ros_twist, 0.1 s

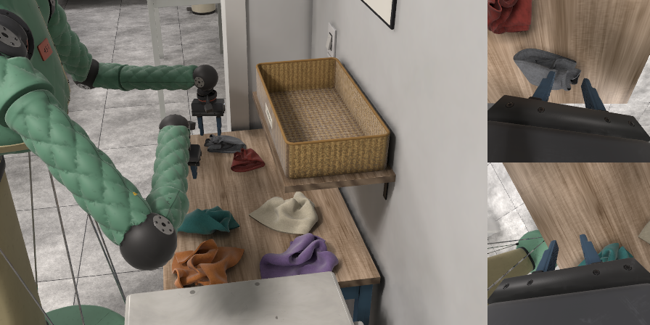R 481 10 901, 9 37 -93, 97 -25 -1, 43. L 580 352 855, 3 0 -100, -97 24 -3, 52. Base. Camera 494 -1550 1871, 9 85 -52, 99 -12 -3

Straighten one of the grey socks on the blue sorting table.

right_twist: {linear: {x: -0.004, y: 0.002, z: 0.002}, angular: {x: 0.00, y: 0.00, z: 0.00}}
right_gripper: {position: 0.043}
left_twist: {linear: {x: -0.042, y: 0.059, z: -0.068}, angular: {x: -0.03, y: -0.26, z: 0.06}}
left_gripper: {position: 0.056}
cmd_vel: {linear: {x: 0.000, y: 0.000}, angular: {z: 0.00}}
